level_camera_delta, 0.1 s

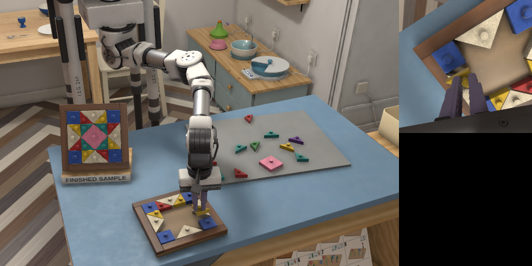R 10 871 964, 0 100 1, -99 1 -12, 11. Base. Camera 936, 1 54 84, 100 -1 0

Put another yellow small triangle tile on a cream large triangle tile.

R499506499500500500489 B500500500
